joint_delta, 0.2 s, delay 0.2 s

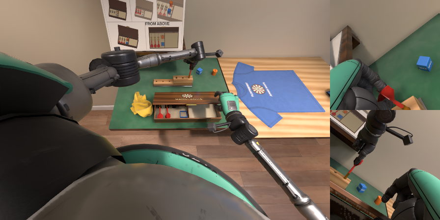R joints 8 40 -45 111 -30 -25 67, 473 -63 154, 56 27 -78, 71 33 62, 16, tips 15 25 124, 15 68 125, 6 43 74, -10 40 66, -21 39 60. L joints 63 13 -75 52 23 -63 75, 666 120 140, 9 2 -100, -91 -40 -9, 0, tips 15 -42 122, 18 -56 125, 7 -45 63, -10 -42 56, -22 -42 51. Torso joints 413. Base. Head 24 59. Camera 65 27 636, 46 21 -86, 41 -91 0

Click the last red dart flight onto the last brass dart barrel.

R501500500499500500500497t500503500i500500500m500500500r500500500l501500500 L501501502502502497497500t504480491i503525488m500500500r500500500l501500500 B500500500 E500500
